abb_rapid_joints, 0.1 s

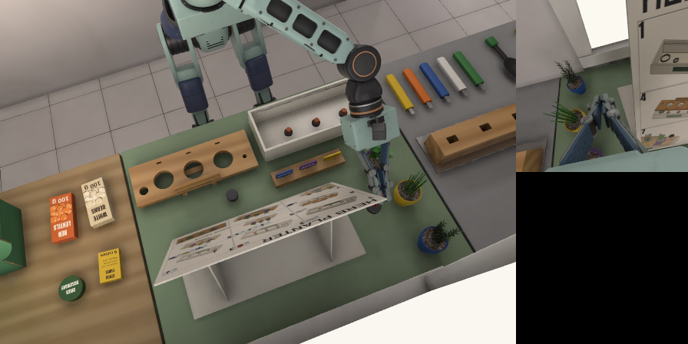R joints 16 56 54 88 79 -44 83, 756 171 126, 70 -1 -71, 0 -100 2, 4. Torso joints 355. Base. Camera 950 -140 891, -40 10 -91, 35 94 -5
MoveAbsJ [15.8,55.5,54.3,88.0,78.9,-44.1,83.0], vmax, fine, tool0;
g_MoveTo 4.2;
Set_torso [354.6];
Set_base [0.0,0.0,0.0];

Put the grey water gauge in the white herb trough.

MoveAbsJ [20.1,49.7,58.3,93.2,83.4,-43.1,78.7], vmax, fine, tool0;
g_MoveTo 0.0;
Set_base [0.1,0.1,0.0];
